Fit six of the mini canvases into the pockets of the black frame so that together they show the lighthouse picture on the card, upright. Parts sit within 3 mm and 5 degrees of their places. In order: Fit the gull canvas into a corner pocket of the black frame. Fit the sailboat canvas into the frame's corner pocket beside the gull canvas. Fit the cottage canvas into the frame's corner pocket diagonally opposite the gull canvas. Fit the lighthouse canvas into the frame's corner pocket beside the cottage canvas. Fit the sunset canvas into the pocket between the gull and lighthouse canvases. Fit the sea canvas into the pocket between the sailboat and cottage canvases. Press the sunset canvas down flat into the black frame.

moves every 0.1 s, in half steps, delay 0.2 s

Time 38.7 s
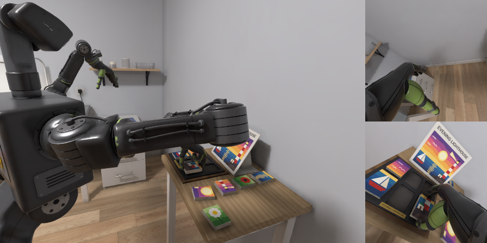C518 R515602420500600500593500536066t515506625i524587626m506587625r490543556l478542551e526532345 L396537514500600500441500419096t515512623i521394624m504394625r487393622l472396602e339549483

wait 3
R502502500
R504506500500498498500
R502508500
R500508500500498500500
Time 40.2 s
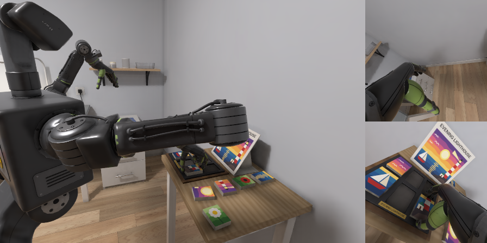C518 R515605420501600500593499538065t515506625i524587626m506587625r490543556l478542551e526533345 L396537514500600500441500419096t515512623i521394624m504394625r487393622l472396602e339549482

hold
hold
hold
R498500498t499509500i499497500m500494499
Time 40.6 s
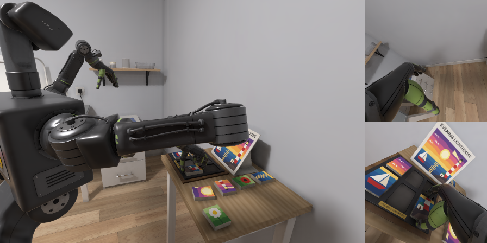C518 R515605421501600500593499537066t515506625i524587626m507587626r490543556l478542551e526533346 L396537514500600500441500419096t515512623i521394624m504394625r487393622l472396602e339548482

R498498500t500503500i500499500m500498500
R500496498t500499500i500501500m500501500
R500488498t500497500i500503500m500503500
R500478498t500497500i500504500m500504500
R504470496
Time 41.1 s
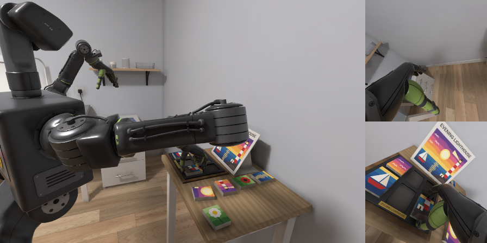C518 R515605421501600500593499537069t515504625i524589626m507589626r490543556l478542551e526533346 L396537514500600500441500419096t515512623i521394624m504394625r487393622l472396602e339548483

R511466489t500504500i500496500m499497500r500497510l501497509
R528474475500502500500i500498500m499497500l501498508
R547486460500504500500t500503500i500497500m499496500l501499507
R563494444500506500500t500502500
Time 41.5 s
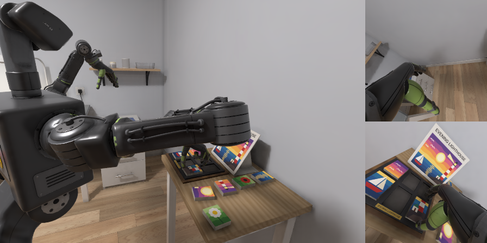C518 R518599418501600500593499537067t515506625i524588626m507588626r490540563l479539557e526531340 L396537514500600500441500419096t515512623i521394624m504394625r487393622l472396602e339548483

R574498433500506500500t500506500i500497500m500496499r500500499l500500499e490520411
R576500431500506500500t500501500i500500499m500499500r500500501l500499500e484518413
R572502435502506500500t500505500i500498500m500497500r500500499l500500499
R559510446502504500500t500497500i501500500m500501500r500500501l500500501
